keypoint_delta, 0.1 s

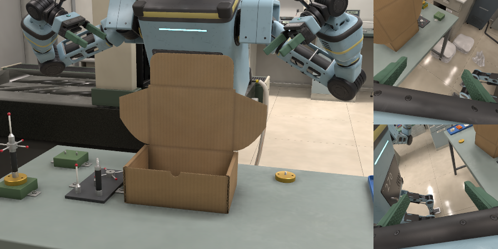R -300 158 1514, 85 48 -24, -33 12 -94, 110. L 252 164 1314, -75 63 -21, -19 10 98, 110. Base. Camera 452, 0 28 96, 100 -1 0

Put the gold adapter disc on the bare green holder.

hold
